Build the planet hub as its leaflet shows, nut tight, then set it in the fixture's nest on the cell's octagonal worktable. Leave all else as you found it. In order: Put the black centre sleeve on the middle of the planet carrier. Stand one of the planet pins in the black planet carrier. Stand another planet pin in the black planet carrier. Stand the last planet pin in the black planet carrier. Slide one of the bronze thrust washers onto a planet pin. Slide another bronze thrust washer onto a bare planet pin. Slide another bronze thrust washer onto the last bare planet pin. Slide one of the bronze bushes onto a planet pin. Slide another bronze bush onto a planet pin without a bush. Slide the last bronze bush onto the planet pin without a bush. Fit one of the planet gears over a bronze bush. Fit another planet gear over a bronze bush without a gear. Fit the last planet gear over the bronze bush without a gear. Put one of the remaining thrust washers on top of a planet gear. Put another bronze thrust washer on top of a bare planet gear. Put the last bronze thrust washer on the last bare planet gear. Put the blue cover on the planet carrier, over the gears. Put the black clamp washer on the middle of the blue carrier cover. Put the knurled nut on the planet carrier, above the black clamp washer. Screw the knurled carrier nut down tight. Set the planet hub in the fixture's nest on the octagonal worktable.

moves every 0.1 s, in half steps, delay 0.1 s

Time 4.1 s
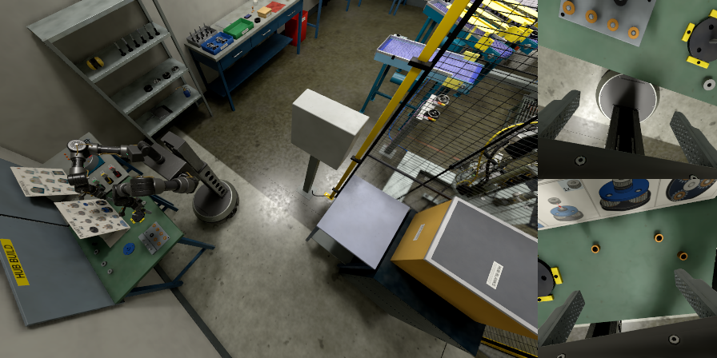C564 R153813371500600500417500555110e146733432 L252795340500600500417500555110e316702341

hold
B503500494
B512500479
B522499461
R492504498 B529499449
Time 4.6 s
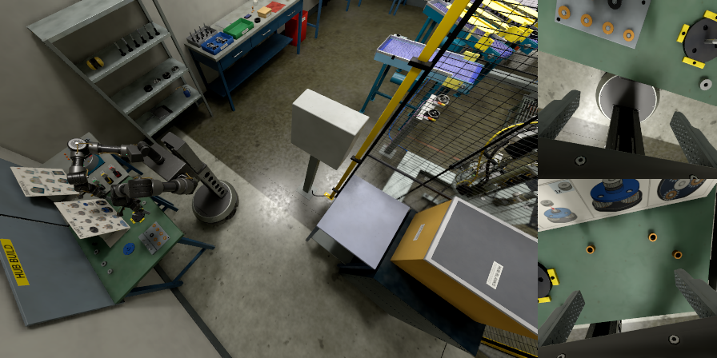C564 R150812374500600500419500558110e145733433 L247795340500600500419500558110e313702339

R492506500 L490502498 B529499449
L496500501 B524499458
B514500474
hold
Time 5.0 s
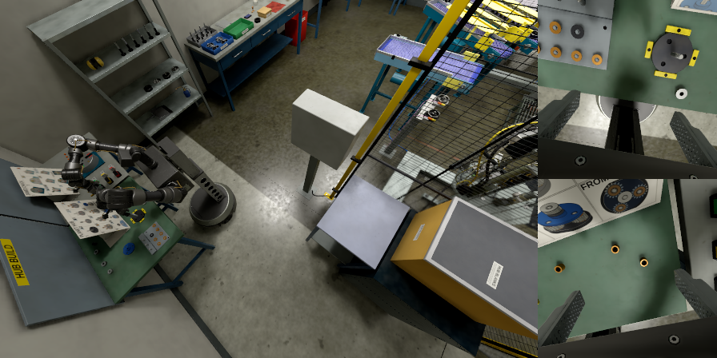C564 R135814384501600500428500569110e139733444 L226795336501600500428500569110e292702327

R508494500 L510498501
R505496497
hold
hold
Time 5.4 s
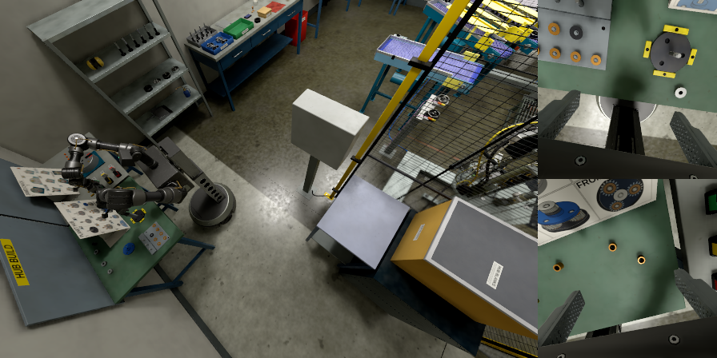C564 R136812384500600500428500569110e139733445 L227795336500600500428500569110e290702326

L498500501
hold
hold
hold
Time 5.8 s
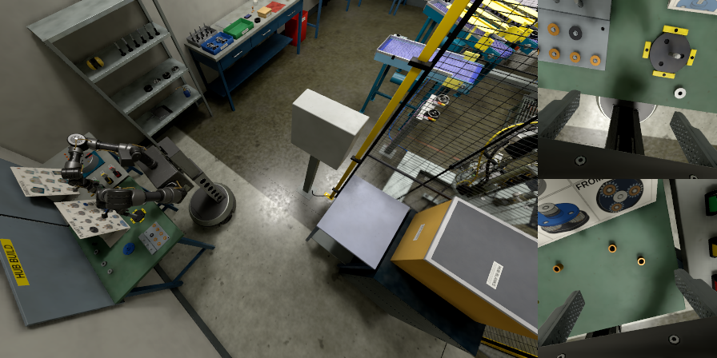C564 R135813384500600500428500569110e139733445 L227795336500600500428500569110e290702326

hold
hold
R500496500 L500496500
R502486500e500486500 L502486500e500486500
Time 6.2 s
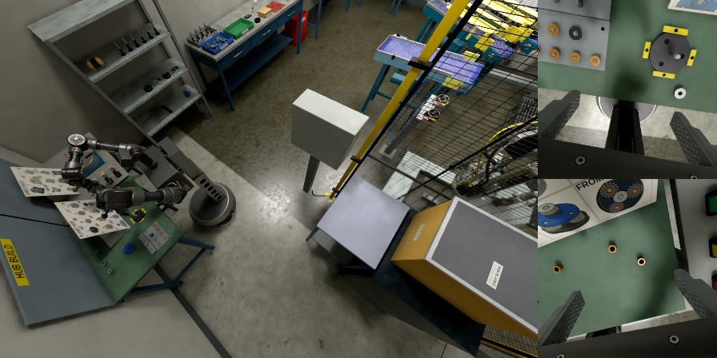C564 R135813384500600500428500569110e139733445 L227795336500600500428500569110e290702326

R500472500e500472500 L500472500e500470500
R500456500e500458500 L500458500e500458500
R500446500e502452500 L500446500e503454503
R502444500e504450501 L502444500e505452503
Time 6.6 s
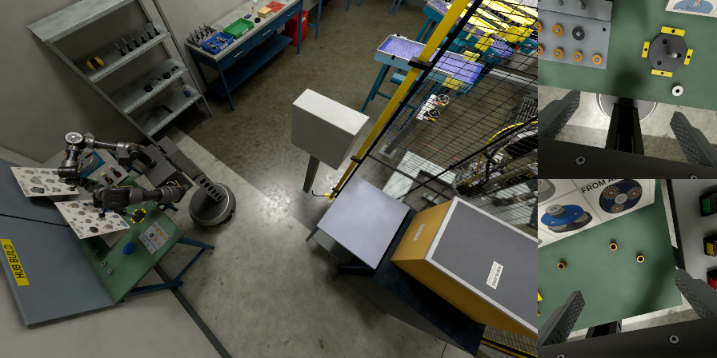C564 R135807384500600500428500569110e139728445 L227789336500600500428500569110e290697326

R502450500e502452500 L502448500e502452500
R500452500e500452500 L502452500e500452500
R498452500e500452500 L500452500e498452500
R498452500e500452500 L498454500e498452500
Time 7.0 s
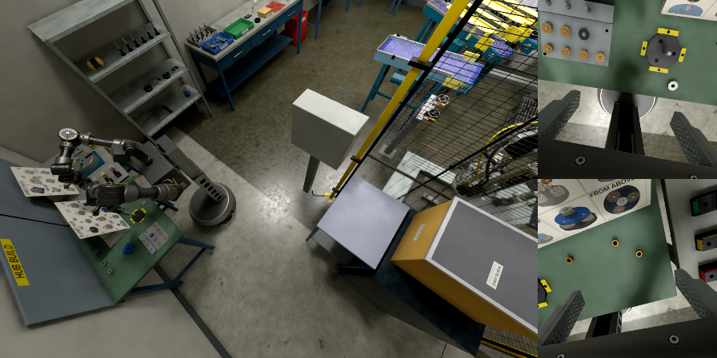C564 R135797384500600500428500569110e139719445 L227779336500600500428500569110e291688326

R500452500e500452500 L500452500e500452500
R502454500e500454500 L500454500e500452500
R502454500e500454500 L502452500e500454500
R502454500e500454500 L500454500e500454500
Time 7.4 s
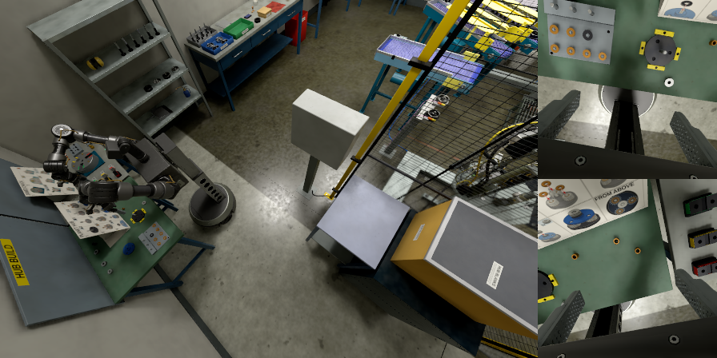C564 R135787384500600500428500569110e139709445 L227770336500600500428500569110e291679326

R500454500e500454500 L500454500e500454500
R500456500e498456500 L500458500e498454500
R500464500e496460499 L500466500e495456497
R500478500e496472499 L500478500e495468497
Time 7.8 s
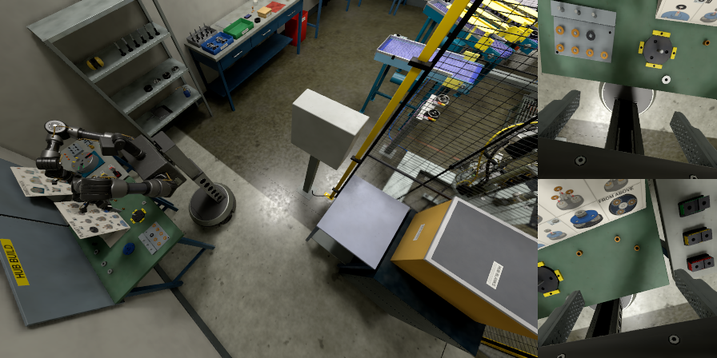C564 R135779384500600500428500569110e139700445 L227761336500600500428500569110e291670326

hold
hold
hold
hold
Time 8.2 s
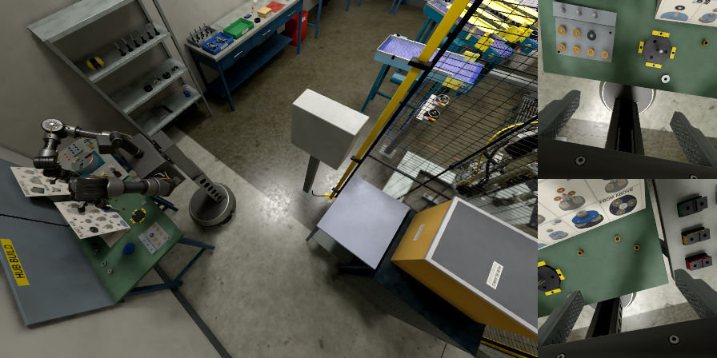C564 R135777384500600500428500569110e139697445 L227759336500600500428500569110e290666326

L502498500
R500498500500496500500 L502498500500496500500
R500498500500474500500 L500500500500472500500e495516470
R500500500500444500500 L500500500500440500500e489528448
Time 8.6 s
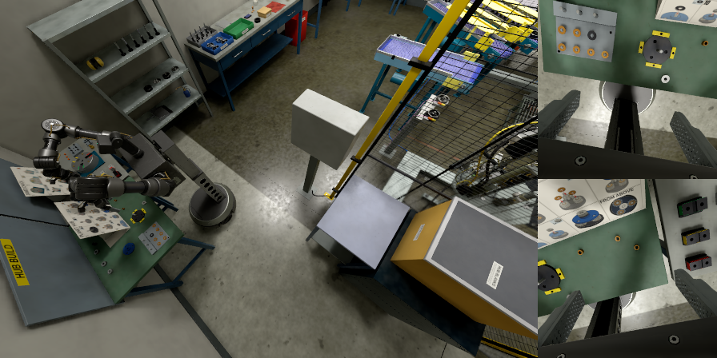C564 R135777384500600500426500568110e139697445 L227759336500600500426500567110e290666326

R500500498500418500500 L500500498500410500500
R500500498500404500500 L500500498500394500500
R502498500500408500500e509488498 L500500500500388500500
R504500501500420500500 L501498502500386500500
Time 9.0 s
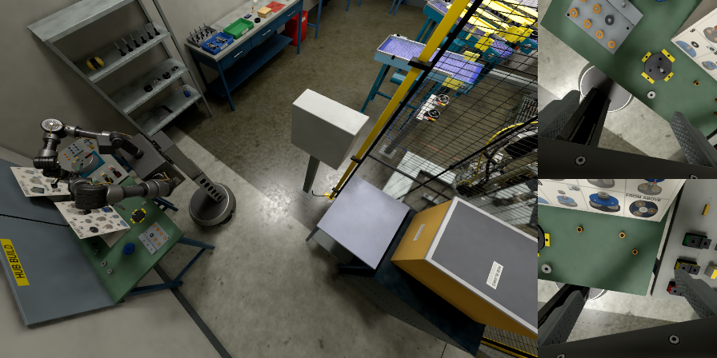C564 R135777384500600500402500520110e139696445 L227759336500600500401500514110e289670318

R515508498500442500500 L501498502500386500500
R529520491500460500500 L500500500500386500500e496506493
R545530485500466500500 L500500498500386500500
R554536483500464500500 L500500498500384500500
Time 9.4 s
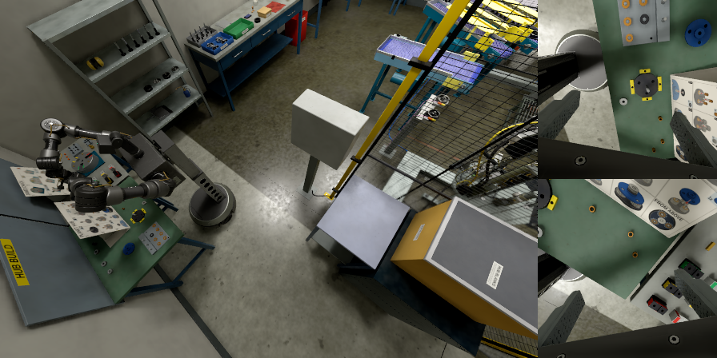C564 R139779383500600500402500483110e140695444 L227759336500600500419500442110e288672315

R558536482500462500500 L500500500500386500500
R560538482500462500500 L500500500500386500500e494506492
R560538482500462500500 L500500500500386500500
R558538482500462500500e506504462 L500500500500386500500
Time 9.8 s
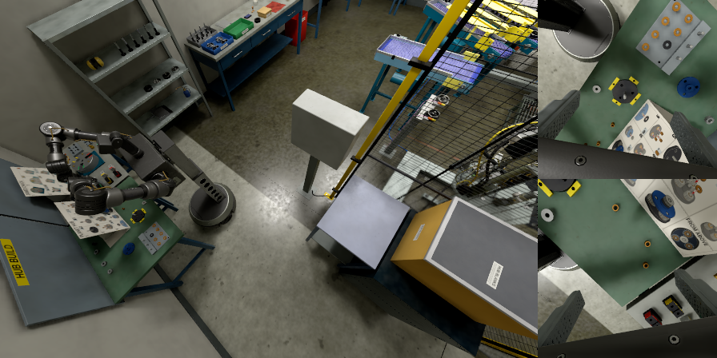C564 R150787379500600500409500458110e140697438 L227759336500600500482500402110e287673313

R558538482498462500500e507506458 L500500502500386500500
R558538482498462500500 L500498500500386500500
R558538484500462498500 L502498500500386500500
R553536485500464498500 L502500500500386498500e496506493
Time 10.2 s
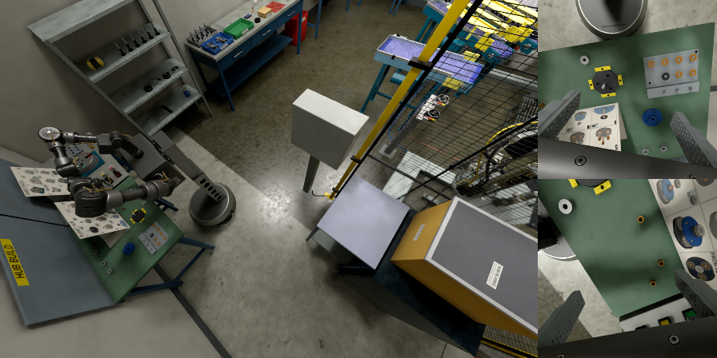C564 R161794376500600500423500436110e141698430 L227759336500600500555500417110e286675311

R543528486500472500500 L500500500500386500500
R531518491500480500500 L500500500498388500500
L500500500498398500500
R506502500 L502502500500414500500e495506495
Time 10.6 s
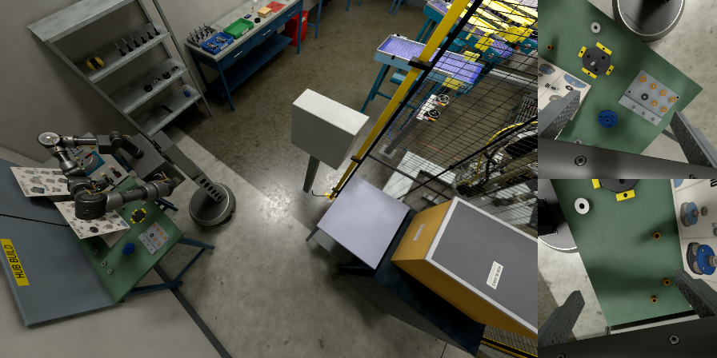C564 R169799374500600500435500424110e142700422 L227759336500600500597500477110e285676309

L503518495500436500500
L507536487500456500500
R500500500 L510554478500466500500
L512564470502466500500
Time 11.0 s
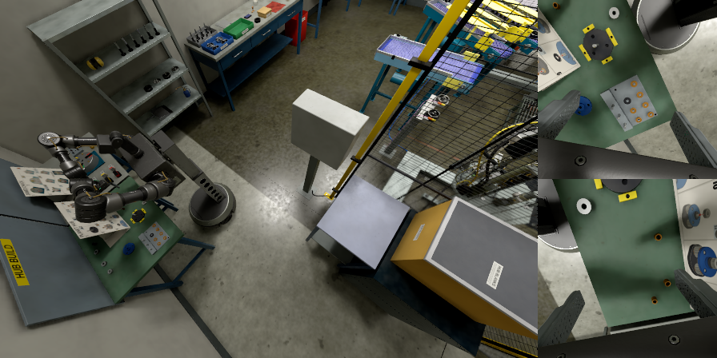C564 R169799374500600500436500423110e142700421 L228764335500600500598500518110e284679306

L514568469502462500500
L514568470500460500500e492538465
L513568472500462500500e491536469
L513568472500462500500
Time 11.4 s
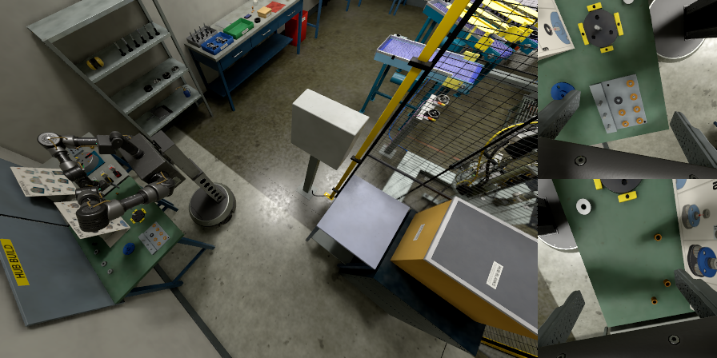C564 R169800374500600500436500423110e142700421 L230777329500600500591500542110e282686299

L514568470500462500500
L514570470500460500500
L514568470500462500500
L513564474500464500500
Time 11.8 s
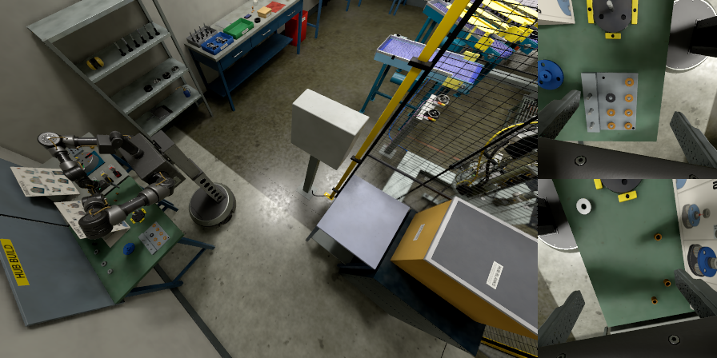C564 R169800374500600500436500424110e142700421 L233790323500600501577500564110e281695292

L511548480498472500500
L507532487498482500500
L504516493500492500500
L500506498500496500500
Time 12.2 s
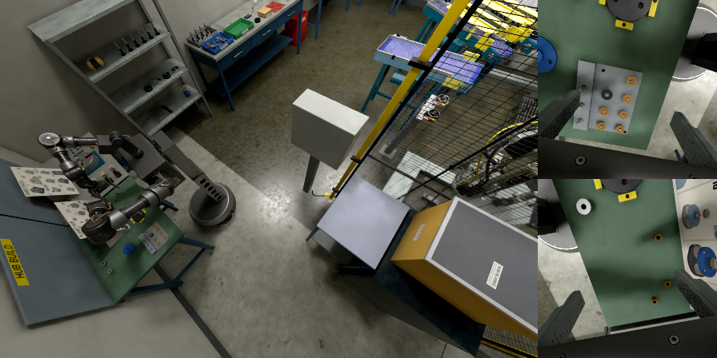C564 R169799374500600500436500424110e142700421 L235799320500600500565500576110e280702287

hold
hold
L500500500
L502504492500500500460
L506512475500498500460e515506491
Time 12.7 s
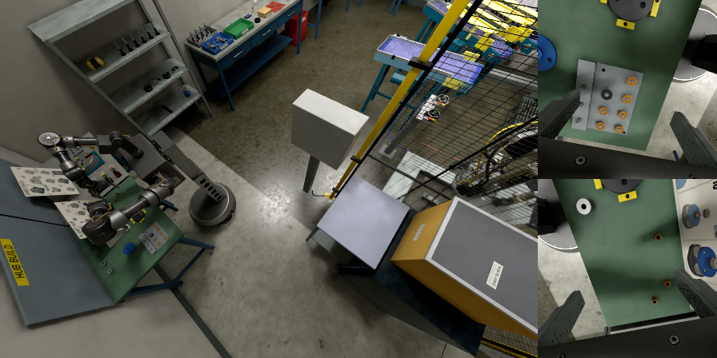C564 R169799374500600500436500424110e142700421 L235799320500600500564500577110e279703287

L512524454500494500460
L516536430500490502460
L518544414500486502460
L520550406500486500469
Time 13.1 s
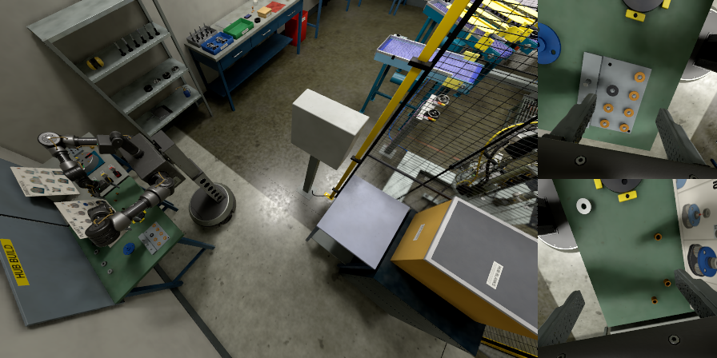C564 R169799374500600500436500424110e142700422 L236804312500600500561500579066e284706283

L520550406500486500500
L522550407500486500500e540540473
L520544412498486501500
L517538424498488501500e530542479
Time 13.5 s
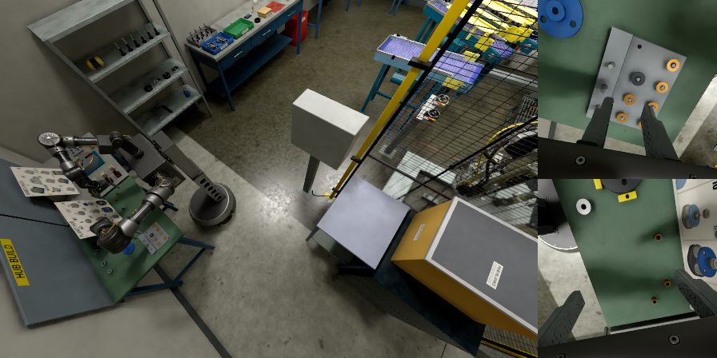C564 R169799374500600500436500424110e142700422 L240813294500600501553499585035e292715276

L513528441498490500500e524546479
L508520461
L504512478
hold
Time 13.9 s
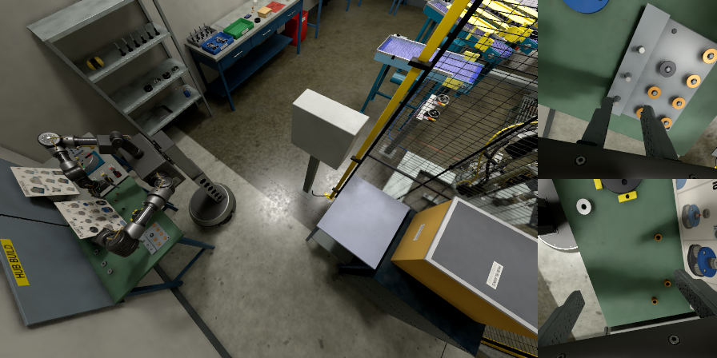C564 R169799374500600500436500424110e142700422 L243819281500600500547500588035e297723273

L500500498500498502500
hold
hold
hold
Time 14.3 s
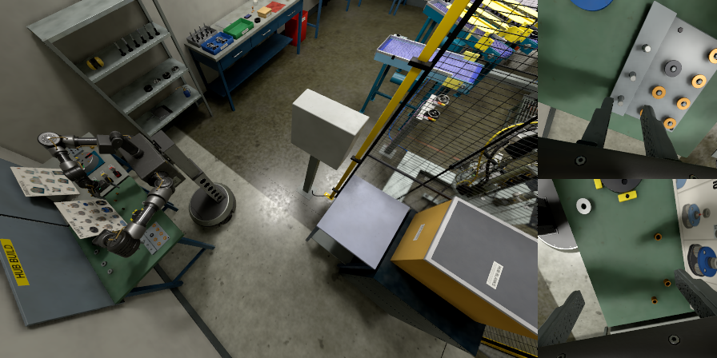C564 R169800374500600500436500424110e142700421 L243820280499600500547500588035e298724272

B507500495
L500500502 B521500485
B537499471
R489506493 L489506493 B548498458
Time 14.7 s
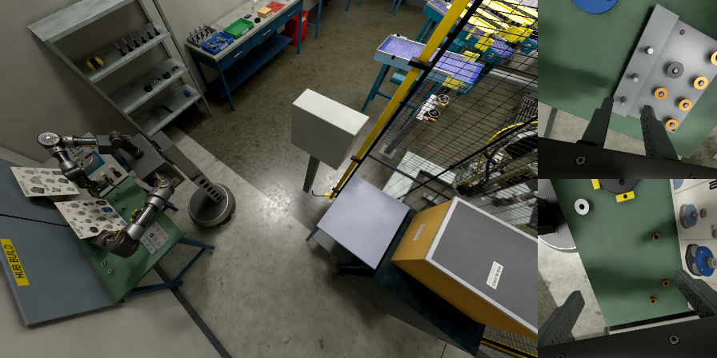C564 R168799373499600500435500424110e140700420 L241819279499600500547501588035e295724269

L487506495 B555497453
B557497453
B555497457
B545498465
